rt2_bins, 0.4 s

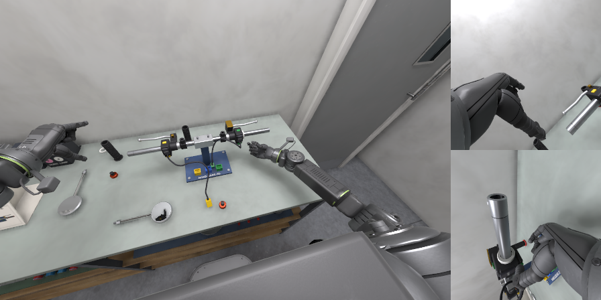R 549 -230 143, 42 82 38, 64 2 -76, 31, tips 12 9 91, 13 69 91, 5 36 62, -8 34 55, -18 32 50. L 491 289 342, 62 -16 -77, -74 20 -64, 60, tips 12 10 103, 13 -87 104, 5 -37 63, -8 -34 56, -18 -32 50. Base. Head -14 50. Camera 127 -18 637, 62 -15 -77, -24 -97 0

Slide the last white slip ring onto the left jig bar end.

0 128 127 128 129 128 128 156 128 128 128 128 128 128 128 128 128 128 128 128 128 128 128 128 126 128 128 128 128 66 128 128 128 128 128 128 128 128 128 128 128 128 128 128 128 115 152 110 128 128
